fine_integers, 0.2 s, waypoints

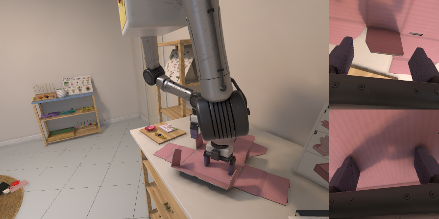R 226 -86 815, 0 0 -100, 58 -81 0, 94. L 232 107 887, 0 0 -100, -81 -59 0, 94. Base. Camera -136 -646 1293, 23 92 -31, 96 -27 -7
22596,-8564,81479,-29922,-9554,4,9352,23229,10671,88665,-28005,14221,2,9400,0,0,0

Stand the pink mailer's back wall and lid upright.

22557,-8769,80604,-29899,-9552,39,9400,23131,10688,84865,-28112,14013,5,9400,-2,15,1
